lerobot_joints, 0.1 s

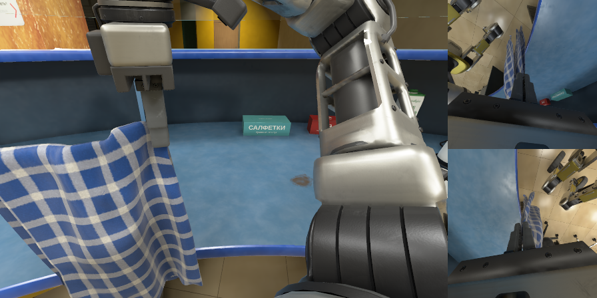R joints 153 52 -107 117 -48 105 13, 295 -218 307, 9 -8 -99, -76 64 -12, 4. L joints 114 8 -79 64 -54 95 -65, 428 -61 308, -17 -40 -90, 76 -64 14, 2. Torso joints 256. Camera 93 -74 408, 52 -72 -46, -81 -58 0
{"right_j1.pos": 153.0, "right_j2.pos": 52.1, "right_j3.pos": -107.4, "right_j4.pos": 116.6, "right_j5.pos": -48.4, "right_j6.pos": 105.2, "right_j7.pos": 12.5, "right_grip.pos": 4, "left_j1.pos": 113.5, "left_j2.pos": 8.2, "left_j3.pos": -79.0, "left_j4.pos": 64.4, "left_j5.pos": -53.8, "left_j6.pos": 95.2, "left_j7.pos": -65.1, "left_grip.pos": 2, "t1.pos": 255.6}

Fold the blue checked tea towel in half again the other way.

{"right_j1.pos": 149.9, "right_j2.pos": 55.4, "right_j3.pos": -109.3, "right_j4.pos": 120.1, "right_j5.pos": -52.1, "right_j6.pos": 102.2, "right_j7.pos": 11.9, "right_grip.pos": 6, "left_j1.pos": 110.6, "left_j2.pos": 9.0, "left_j3.pos": -81.1, "left_j4.pos": 67.4, "left_j5.pos": -55.4, "left_j6.pos": 90.5, "left_j7.pos": -66.0, "left_grip.pos": 0, "t1.pos": 255.9}
